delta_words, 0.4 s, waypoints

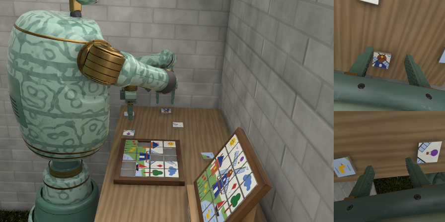R -133 664 1453, 0 100 -1, 14 -1 -99, 60. L 24 639 1570, 0 100 -1, -100 0 0, 60. Base. Camera 1504, 2 40 91, 100 -5 0

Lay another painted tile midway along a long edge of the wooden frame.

R left 1 up 2 near 3 tipaway 0 L left 1 up 2 near 4 tipaway 0 B449481419
